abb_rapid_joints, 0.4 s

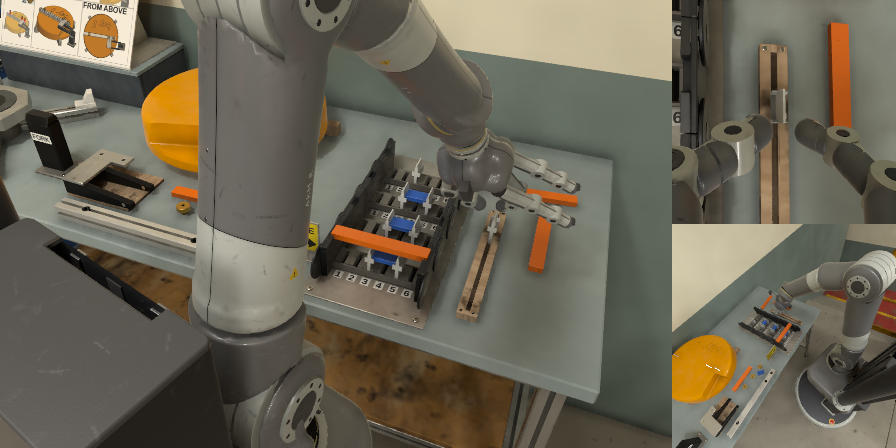R joints -3 4 -3 126 -25 22 87, 594 -28 101, 51 -11 -85, 18 -96 23, 15, tips 0 -20 176, 30 125 157, 0 18 178, -30 125 157. Torso joints 654. Base. Camera -173 -279 672, 62 47 -63, 60 -80 0
MoveAbsJ [-3.1,4.2,-2.8,126.4,-24.6,22.3,86.6], vmax, fine, tool0;
g_MoveTo 15.3;
Set_thumb [0.0,-20.4,175.5];
Set_index [30.3,124.6,156.9];
Set_middle [0.0,18.3,177.8];
Set_ring [-30.3,124.7,156.8];
Set_torso [653.8];
Set_base [0.0,0.0,0.0];

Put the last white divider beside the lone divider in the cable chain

MoveAbsJ [-0.8,13.5,-1.2,110.8,-20.9,47.1,69.0], vmax, fine, tool0;
Set_thumb [0.0,-20.5,175.5];
Set_index [30.3,124.0,157.1];
Set_ring [-30.3,124.6,156.9];
